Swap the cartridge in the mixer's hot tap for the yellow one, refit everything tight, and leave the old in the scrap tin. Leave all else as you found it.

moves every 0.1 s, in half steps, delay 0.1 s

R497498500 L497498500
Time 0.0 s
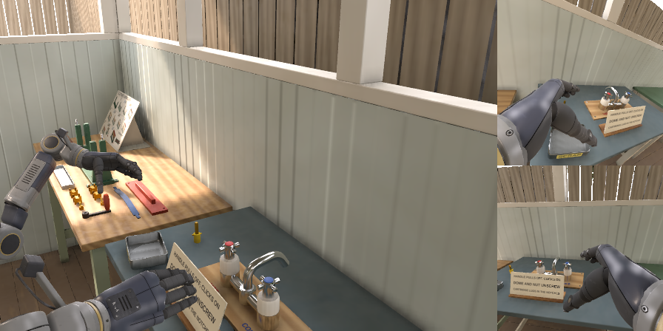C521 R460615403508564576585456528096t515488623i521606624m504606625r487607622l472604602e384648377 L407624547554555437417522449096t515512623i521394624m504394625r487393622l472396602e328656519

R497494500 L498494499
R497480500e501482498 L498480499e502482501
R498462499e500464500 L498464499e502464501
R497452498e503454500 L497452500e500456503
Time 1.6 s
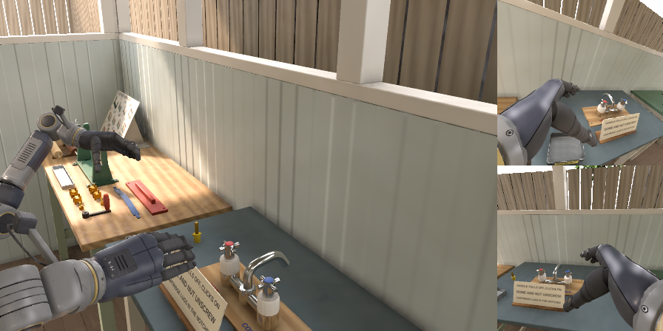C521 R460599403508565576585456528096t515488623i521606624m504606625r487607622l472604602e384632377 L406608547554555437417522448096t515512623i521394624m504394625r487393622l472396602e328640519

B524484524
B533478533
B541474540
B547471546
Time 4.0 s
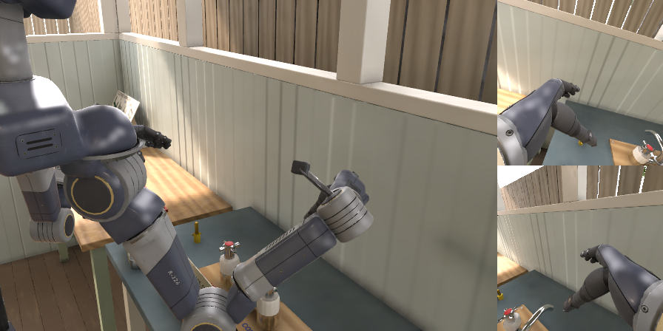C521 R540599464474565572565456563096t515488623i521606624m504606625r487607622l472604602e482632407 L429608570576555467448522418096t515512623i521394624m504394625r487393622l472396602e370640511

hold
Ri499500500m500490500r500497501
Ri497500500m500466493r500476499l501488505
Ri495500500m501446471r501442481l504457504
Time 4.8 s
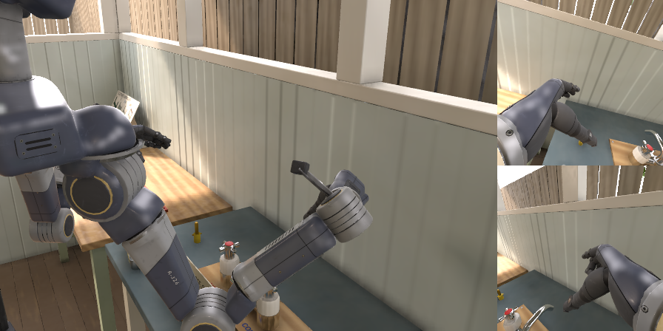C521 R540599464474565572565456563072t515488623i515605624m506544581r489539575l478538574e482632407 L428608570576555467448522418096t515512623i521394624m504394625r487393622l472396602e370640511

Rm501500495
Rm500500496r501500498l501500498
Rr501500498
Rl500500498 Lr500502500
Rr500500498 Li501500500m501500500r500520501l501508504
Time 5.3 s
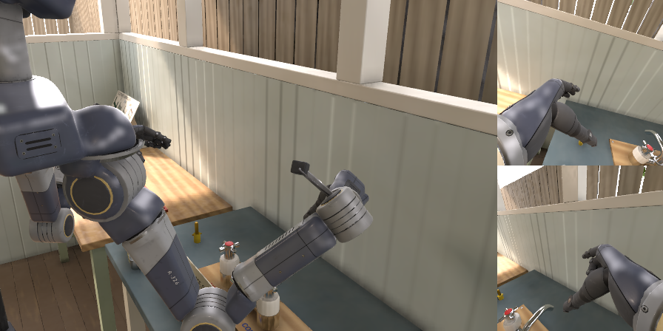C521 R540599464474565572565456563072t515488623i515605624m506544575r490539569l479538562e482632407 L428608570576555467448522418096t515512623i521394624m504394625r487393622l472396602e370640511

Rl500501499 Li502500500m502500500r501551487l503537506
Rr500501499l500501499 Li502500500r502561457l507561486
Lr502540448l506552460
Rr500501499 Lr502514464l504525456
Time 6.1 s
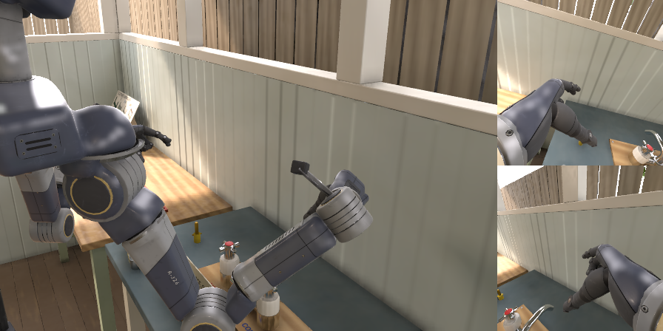C521 R540599464474565572565456563072t515488623i515605624m506544575r490540566l479539560e482632407 L428608570576555467448522418096t515512623i523394624m506394625r490460570l479461562e370640511

Lr500500498 E492509
Lr500500499 E469532
E441561
E422581
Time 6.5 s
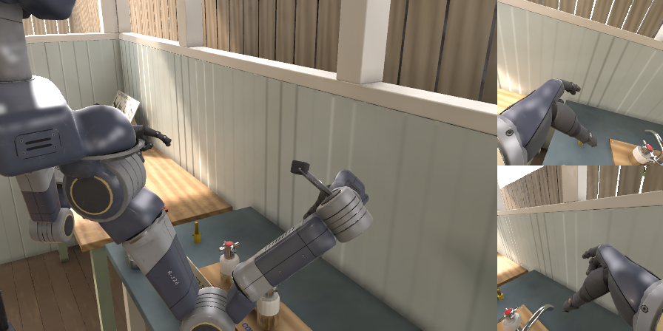C521 R540599464474565572565456563072t515488623i515605624m506544575r490540566l479539560e482632407 L428608570576555467448522418096t515512623i523394624m506394625r490460567l478461560e370640511

E422582
E443560
hold
hold
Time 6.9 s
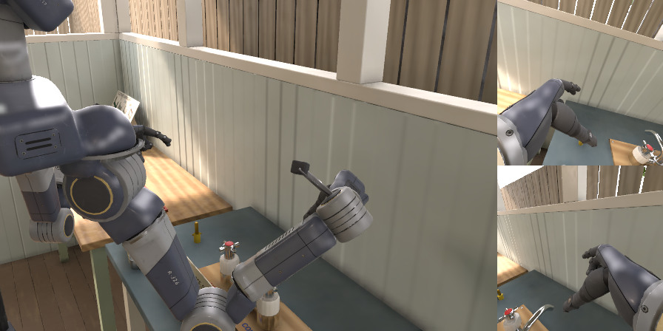C521 R540599464474565572565456563072t515488623i515605624m506544575r490540566l479539560e482632407 L428608570576555467448522418096t515512623i523394624m506394625r490460567l478461560e370640511

hold
hold
hold
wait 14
R490510512496494502500t500506502i500488502 L509506495504506501500t500494501i500510501m500507500
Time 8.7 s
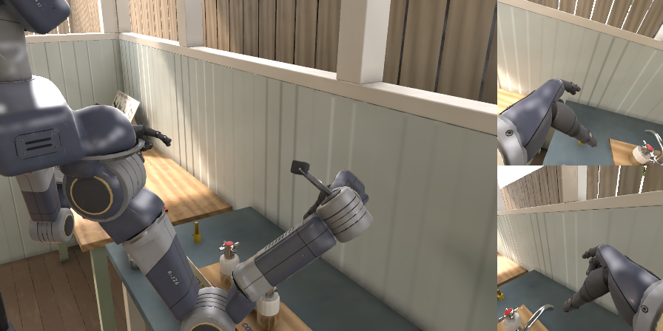C521 R540599464474565572565456563072t515488623i515605624m506544575r490540566l479539560e482632407 L428608570576555467448522418096t515512623i523394624m506394625r490460567l478461560e370640511

R480524527492488504500t500512502i500483502 L523514491510512501500t500488501i500515501m500512500
R470538545488484508500t500511501i500485501 L537520487514516499500t500488501i501513500m500512500
R462548557485478511500t500511500i500489500 L548526483517520499500t500488500i501504500m500512500
R459552562484476510500t500509500i500489500 L554530480518524500500t500495500i500504500m500505500
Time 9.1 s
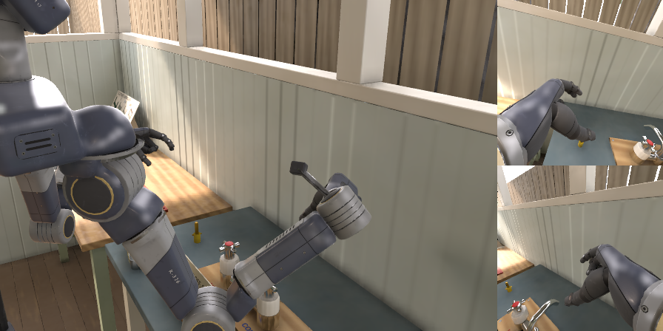C521 R535605469466567566561462570053t515498625i515589626m506544575r490540566l479539560e482633408 L433611568573558465442527424079t515501624i523409625m506405625r490460567l478461560e371641510

R457554563482474509500t500510500i500490500 L555532481521526500500t500495500m500504500
R456556565481474510500t500510500i500496500 L556530479521526500500t500490500i499507500m500504500r500500499l501500499
R456554565481476510500t500509500i500497500 L555530478521524500500t500498500i500501500m500502500l501500500
R456554565484476510500t500502500i501492499 L555530478521524500500
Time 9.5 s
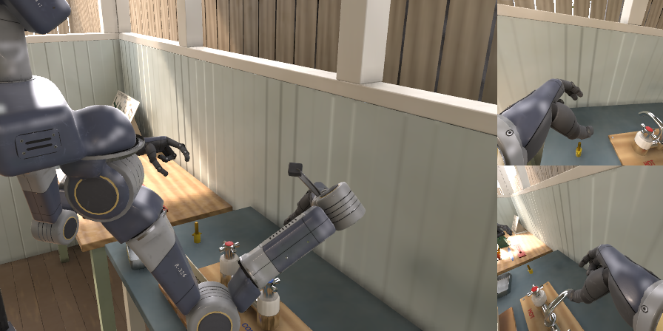C521 R526617483449572548548477585035t515510625i515578626m506543574r490540566l479539560e483632413 L446619564566564460428538442065t515493624i523414625m506412625r490460566l479461559e372640510

R456556565484476510500t501520496i503475494m500500497r500500498l500500498 L555530478521524500500
R459554562484476510500t500503500i500501500m501500500r499500500l501500500 L556530479521524500500
R462548557485478508500m500500501l500500501 L554530480520524501500
R470536542489484507500t499493501r500500501l500500501 L551528480520524501500
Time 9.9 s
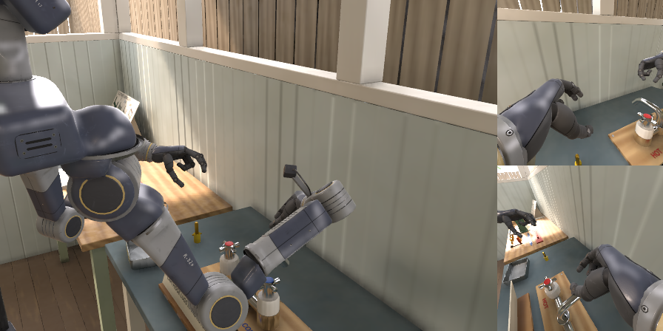C521 R516630497436572527531493595014t516524623i517563623m506543573r490540565l479539559e485630419 L459626560558570459419546463065t515493624i524413625m506413625r490460566l479461559e375639513

R478522526492490504500 L547526482518522500500
R488510511 L534518484514516499500
L523510488508510499500
R498498499500500500500 L511504493
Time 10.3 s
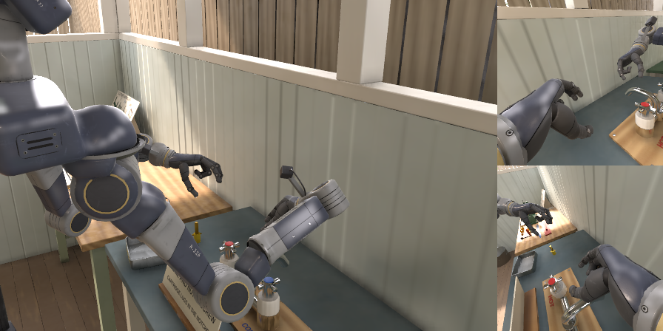C521 R511636504431571516523500597027t515517624i515576625m506543574r490540566l479539560e487628423 L469632556551576460414549483065t515493624i524413625m506413625r490460566l479461559e378637518

R500498497
hold
hold
hold
hold
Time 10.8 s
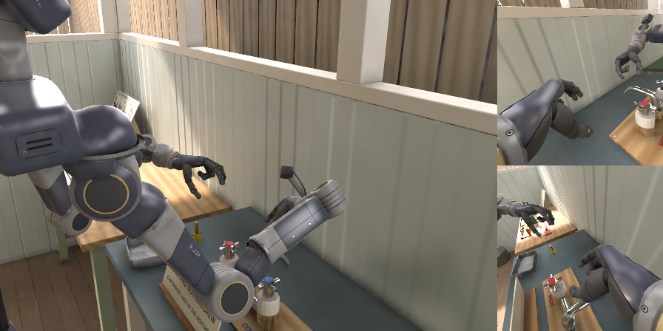C521 R511636504431571516523500597027t515517624i515576625m506543574r490540566l479539560e487628423 L470633556551576460414549486065t515493624i524413625m506413625r490460566l479461559e379637519

R497498497 L497498497
hold
R497498497 L497498497
hold
R498498499
hold
R489502501
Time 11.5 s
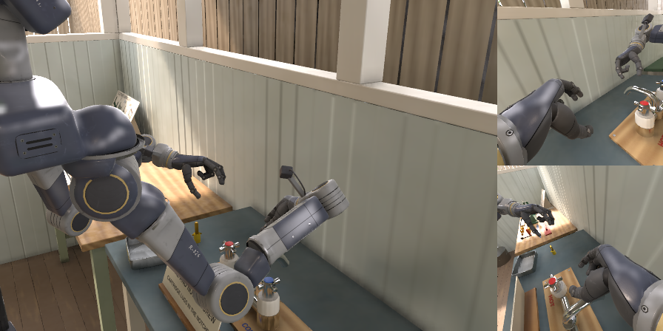C521 R511636504431571516523500597027t515517624i515576625m506543574r490540566l479539560e487628423 L470633555551576460414549486065t515493624i524413625m506413625r490460566l479461559e379637518

R473508504
R452514507
R434520510
R427524512e458526485
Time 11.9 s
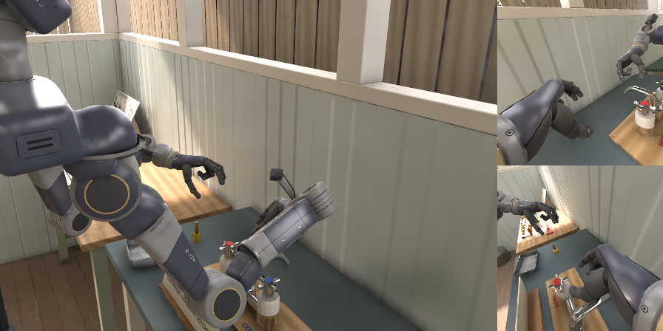C521 R504638505431571516523500597027t515517624i515576625m506543574r490540566l479539560e483631422 L470633555551576460414549486065t515493624i524413625m506413625r490460566l479461559e379637518

R430526512
R443528509
R461532506
R479534503
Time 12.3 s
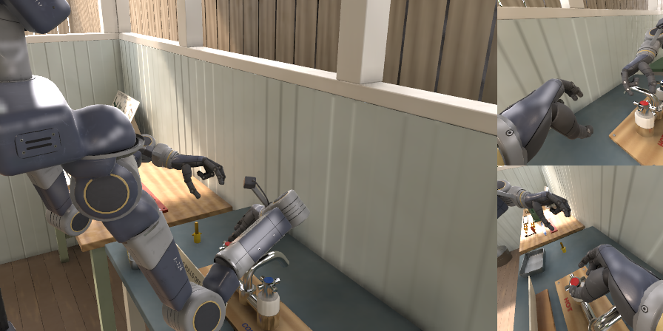C521 R490645508431571516523500597027t515517624i515576625m506543574r490540566l479539560e474636420 L470633555551576460414549486065t515493624i524413625m506413625r490460566l479461559e379637518

R489536501
R493534499
R496526499
R497514497
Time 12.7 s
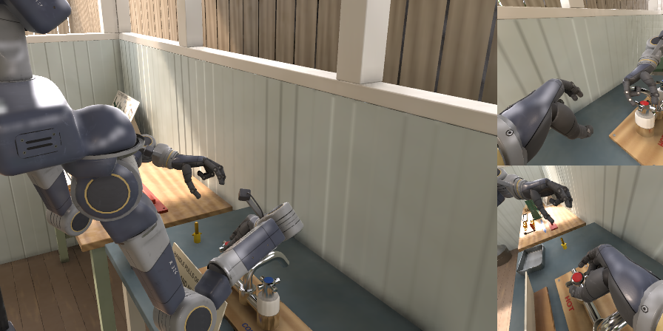C521 R488652508431571516523500597027t515517624i515576625m506543574r490540566l479539560e470638419 L470633555551576460414549485065t515493624i524413625m506413625r490460566l479461559e379637518

hold
R498500499
Rt500505500i499496500
Rt500513500i500488500
Rt500513500i500488500
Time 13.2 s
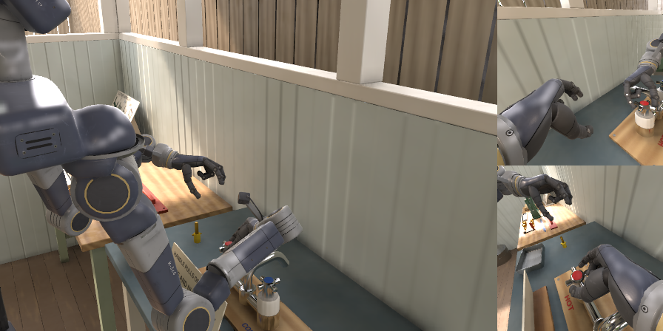C521 R487654508431571516523500597026t515518624i515576625m506543574r490540566l479539560e469639418 L470633555551576460414549486065t515493624i524413625m506413625r490460566l479461559e379637518

Ri501487500
Rt501508498i501493498m500500499r500500499l500500499
Rt502523491i503479491m500500497r500500497l500500497
Rt505538483i506467482l501500497
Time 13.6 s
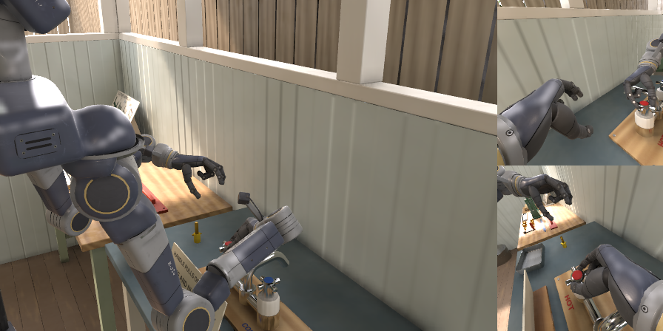C521 R487654508431571516523500597014t515525625i515566626m506543574r490540566l479539560e469639418 L470633555551576460414549486065t515493624i524413625m506413625r490460566l479461559e379637518

Rt505540482i506466482m500500497r500500497
Rt506541481i507465482m500500497r500500497l501501498
Rm500500497r500500497l501501498
Rm500500497r500500497l500500498
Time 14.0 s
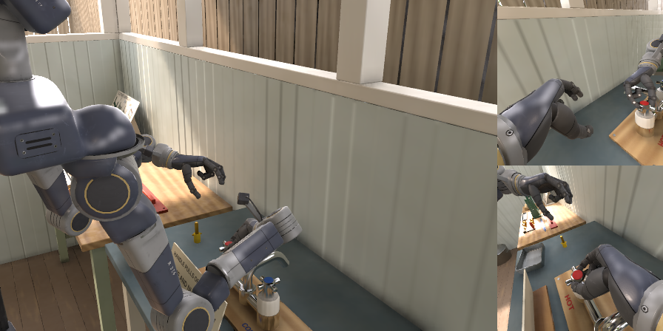C521 R487654508431571516523501597012t514527624i516564625m506544570r490540562l479539556e469639418 L470633555551576460414549485065t515493624i524413625m506413625r490460566l479461559e379637518

Rm500500497r500500497l500500498
hold
Ri507464481m500500497r500501498l500501498
R503488500
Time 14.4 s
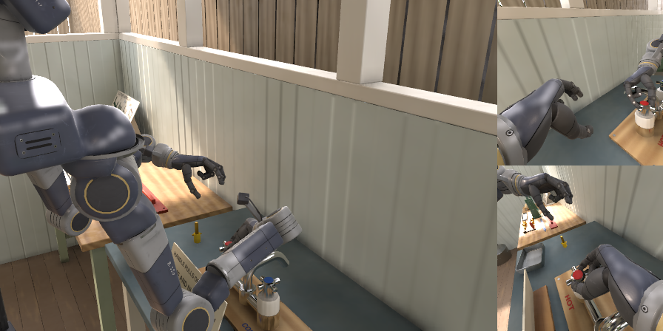C521 R487654508431571516523500597012t514527624i516564625m506544566r490540559l479540553e468639418 L470633555551576460414549486065t515493624i524413625m506413625r490460566l479461559e379637518

R503480500
R503474500m500501498r499501499l500501499
R501476498
R500468497
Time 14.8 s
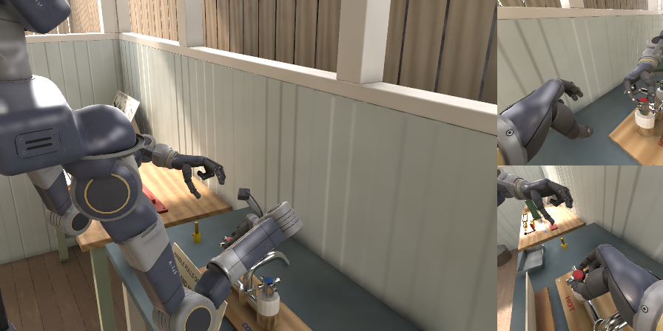C521 R488651508431571516523500597012t515527624i515564625m506544564r490541557l478541552e469638419 L470633555551576460414549486065t515493624i524413625m506413625r490460566l479461559e379637518

R498458499t505537484i506466484r500501499l500500499
R498458499t504529489i505473489m500501499r500501498l500501499
R498462499t503521494i503480493m500501498l500501498
R498478499t503524492i504477491m500500499r500501499l500500499
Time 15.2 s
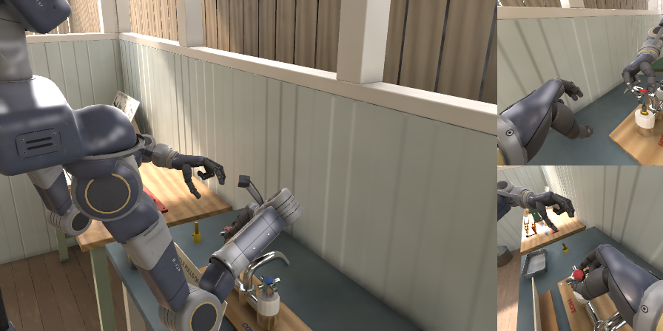C521 R488642508432571516523500597012t515527624i515565625m506545562r490542556l478542551e472637420 L470633555551576460414549485065t515493624i524413625m506413625r490460566l479461559e379637518

Rt504529490i505473489
Rt504533487i506470486m500500501l501500501
Rt505536485i507466484
R501498496502502501500t505539482i508463481
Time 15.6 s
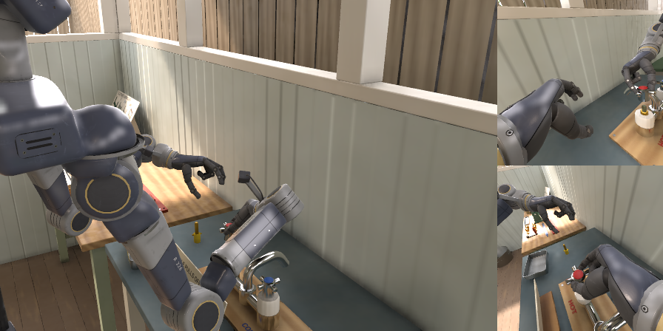C521 R488641509431571516523500597012t515527624i515565625m506545562r490543555l478542550e473637420 L470633555551576460414549485065t515493624i524413625m506413625r490460566l479461559e379637518

R513496482500506500500
R527492465500512500500 L498498496503502500500
R545490446500518500500 L503498487506506502500
R558488434500522500500 L508498475509512505500
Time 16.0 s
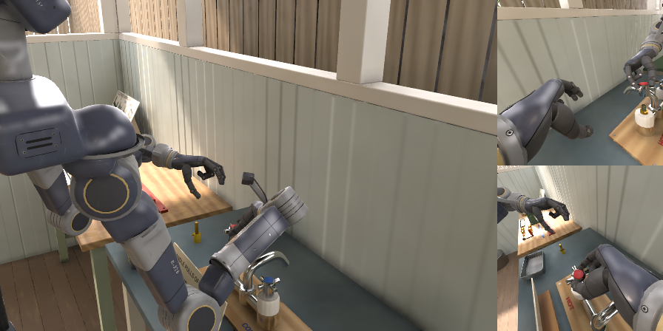C521 R492640504432571521530500596012t515528624i515565625m506545562r490543555l478542551e472638418 L470633555550577460414549487065t515493624i524413625m506413625r490460566l479461559e379637518

R566486428500526500500 L514498462513518506500
R567486426500526500500 L516498453518522507500
R567484426500526500500 L518498450519526508500
R566486425500526500500 L518498447519528508500
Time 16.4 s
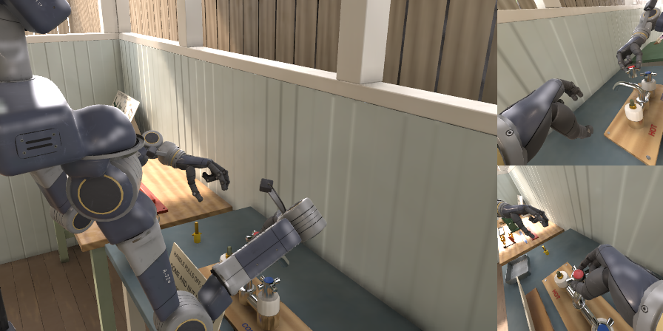C521 R507637488438571534548500588012t515528624i515565625m506545562r490543555l478542551e469639414 L473633547540584463411545505065t515493624i524413625m506413625r490460566l479461559e381636520

R565486426500526500500 L518498447519526508500
R566486428500526500500e512496479 L519500446521526510500
R566484428498526499500 L518502447521526510500
R565486426498526499500 L517504449518526510500e520482522
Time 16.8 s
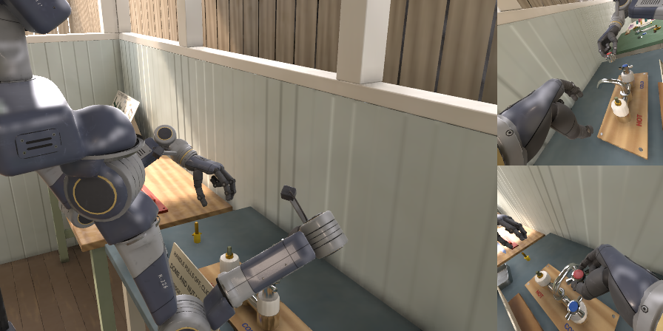C521 R523634472446570546565500576012t515528624i515565625m506545562r490543555l478542551e470638410 L477633535526591469412536530065t515493624i524413625m506413625r490460566l479461559e385633524

R562486429500526500500 L517510449518526510500
R556486437500524500500 L516514450519526508500
R543490452500518500500 L516516450519528508500
R527492468500512500500 L516518450519526508500
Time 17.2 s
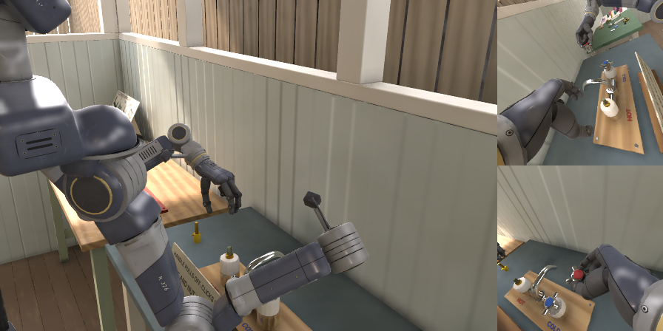C521 R537631458456571555578500562012t515528624i515565625m506545562r490543555l478542551e474637407 L481636524514597479418523552065t515493624i524413625m506413625r490460566l479461559e390630528

R510496485 L516518450519526508500
L516520450519526508500
R497498500 L514524452519526508500
L513530456518524507500
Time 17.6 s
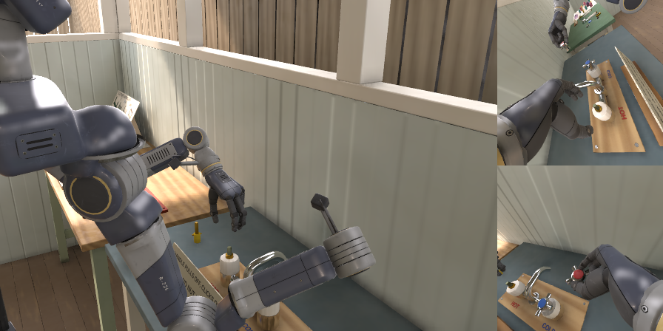C521 R540631455458570557580500559012t515528624i515565625m506545562r490543555l478542551e475636406 L485641514504600492430508571065t515493624i524413625m506413625r490460566l479461559e397626529

L507544470512516505500
Rt504538483 L501554483506508502500
L498560493
L497560497500502500500
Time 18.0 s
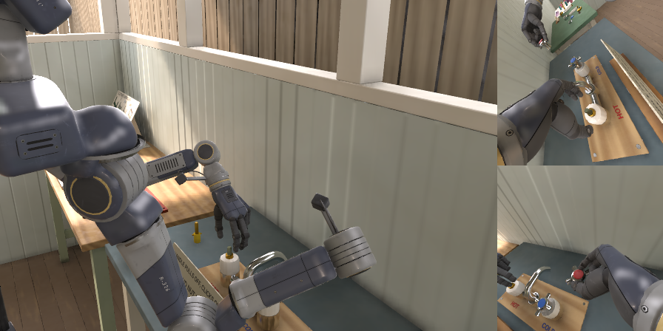C521 R540631455458570557580500559012t515528624i515565625m506545562r490543555l478542551e475636406 L487652508500600500438500578065t515493624i524413625m506413625r490460566l479461559e401625528

L497554500
L497544500
L497532500
L497522500
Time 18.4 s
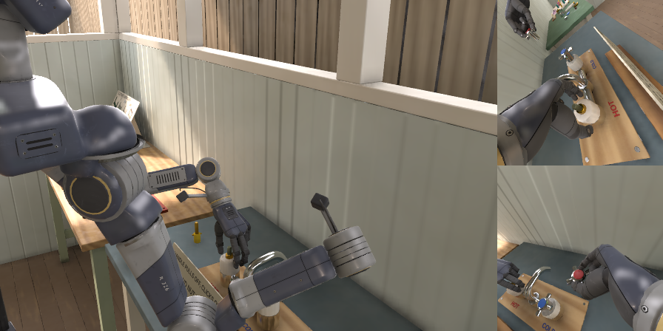C521 R540631455458570557580500559012t515528624i515565625m506545562r490543555l478542551e475636406 L487663508500600500438500579065t515493624i524413625m506413625r490460566l479461559e399628525

L497510500
hold
L497498500
Lt500492500i500508500m501508500
Lt500488500i500512500m501512500
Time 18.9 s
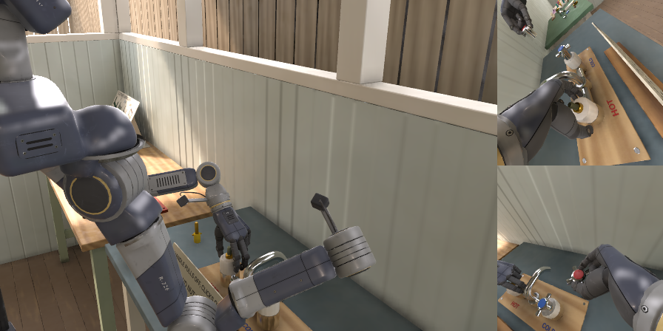C521 R540631455458570557580500559012t515528624i515565625m506545562r490543555l478542551e475636406 L487666508500600500438500579065t515493624i524413625m506413625r490460566l479461559e398629524

Lt500488500i500512500m500512500
Lt500490500i500503500m500505500
Lt501488498i499507499m500506498r500500499l500500499
Lt502472493i498514497m499513495r500500497l500500497
Lt504460486i498522495m499520493
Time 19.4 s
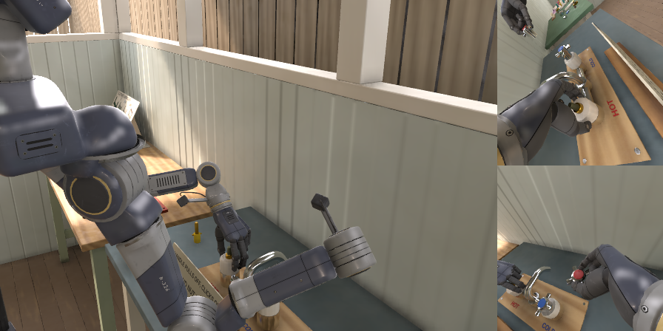C521 R540631455458570557580500559012t515528624i515565625m506545562r490543555l478542551e475636406 L487666508500600500438500579047t515484625i524422626m507422626r490460566l479461559e398629524

Lr500500497l501500497
Lt504459485i498524494m500522493r500500497
Lr500500497l500500498
Lr500500497l500500498
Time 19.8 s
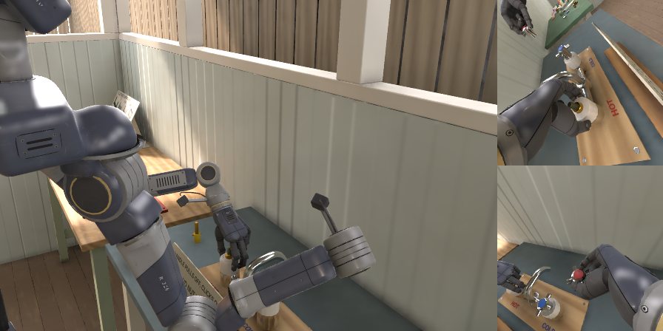C521 R540631455458570557580500559012t515528624i515565625m506545562r490543555l478542551e475636406 L487666508500600500438500579044t515482624i524422625m506423625r490460562l479461556e398629524

hold
Lt503459485r500499497l500499498
hold
hold
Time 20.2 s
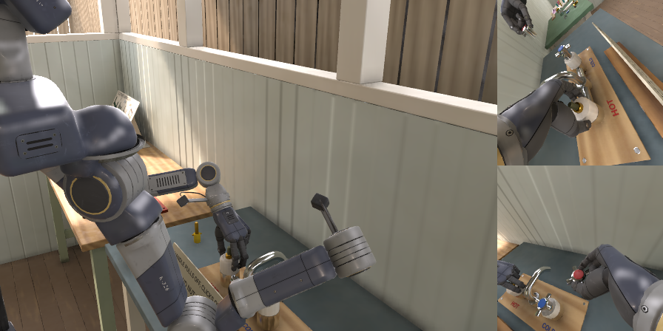C521 R540631455458570557580500559012t515528624i515565625m506545562r490543555l478542551e475636406 L487666508500600500438500578044t515482624i524423625m506423625r490460558l479460553e398629524

R496496502 Lr499499499l500499499
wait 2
Lr500499499l500499499
hold
L497498500501496498500
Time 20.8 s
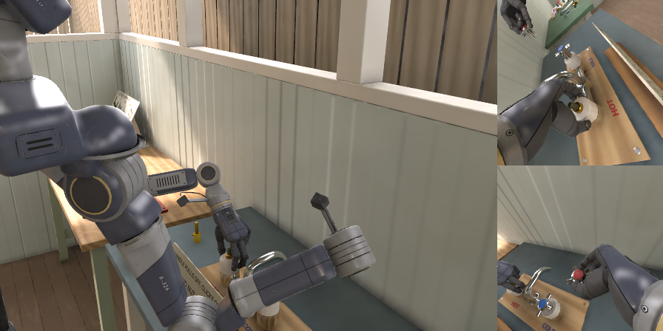C521 R540631455458570557580500559012t515528624i515565625m506545562r490543555l478542551e475636406 L487666508500600500438500578044t515482624i524423625m506423625r490458556l478458551e398629524

L497498500501472498500
L497498500500446500500
L499498502500422500500
L499498504501406498500t509459486r500499500
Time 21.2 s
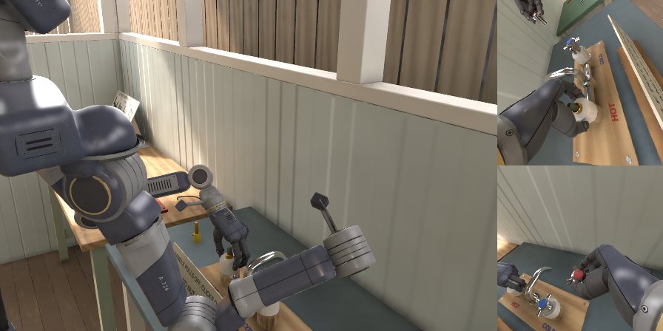C521 R540631455458570557580500559012t515528624i515565625m506545562r490543555l478542551e475636406 L486666508499600500419499558044t510482624i525424625m507423625r490458556l478458551e394632521

L499498504501402498500
L499500502500402500500t509459486
L499500502500400500500e499510470
Rt504538483i508462480 L497500500501400498500
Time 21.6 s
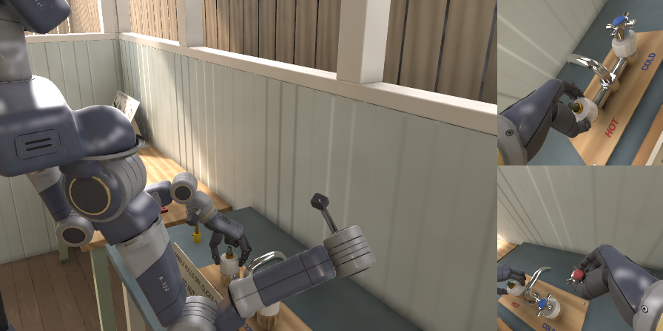C521 R540631455458570557580500559012t515528624i515565625m506545562r490543555l478542551e475636406 L486666508499600500401499488044t515483624i525424625m506424625r490457556l478458551e387639510

L497500500501402498500t505459486m499520494
L500500500500406500500t503468491i497517497m500515496
L500498500502424501500t501489498i499506499m500505499
L499498502503448500500t501500500i500499500m500499500
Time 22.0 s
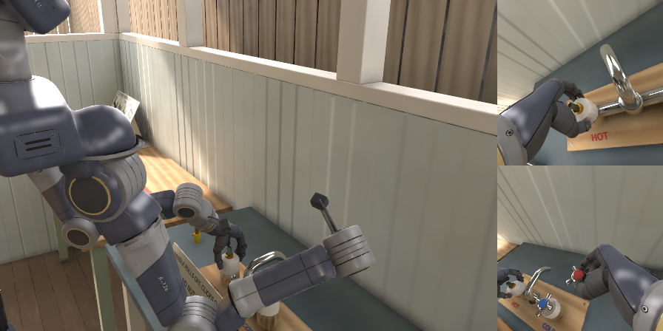C521 R540631455458570557580500559012t514528624i515565625m506545562r490543555l478542551e476636406 L486666508500600500433500425045t515484624i524424625m506424625r490457556l478458551e394638506

L500498500501488498500t501501500i501497500m500498500
L498498499500526500500t501501500i501496500m500496500
R494498500 L496500499500564503500t502502500i500495500m500495500
L496502502500590503500t501506500i499494500m500494500r500501502l501502502
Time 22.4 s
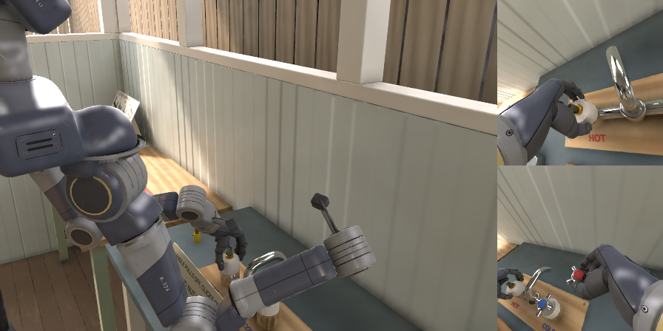C521 R540631455458570557580500559012t514528624i515565625m506545562r490543555l478542551e475636406 L487665508500600500432500426052t515488624i525421625m506421625r490457556l478458551e396637505

L497500500499600502500t500505500i499497500m500497500r500502506l500501503
L496500499500602500500t499501500r500501504l500501504e474498528
L497500500500602500500t499498500i500501500r500501503l500501503
L497500500498602499500r500500502l501502504
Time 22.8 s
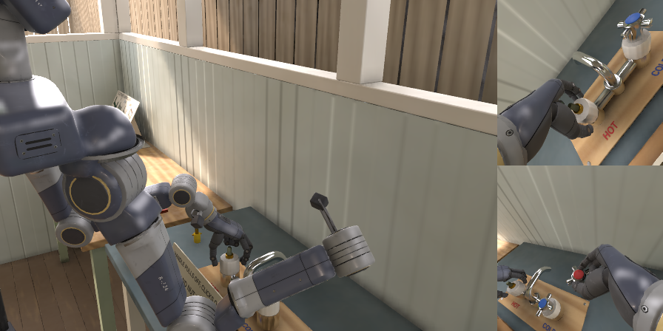C521 R540631455458570557580500559012t513528624i515565625m506545562r490543555l478542551e475636406 L487666508499600501400499493060t515492624i524417625m506417625r490459561l478459555e387639509

L498498499497602500500t500498500
L497498500499602502500r500500502l501501503
L496498499499602502500r500500502
L496500499497604500500r500500502
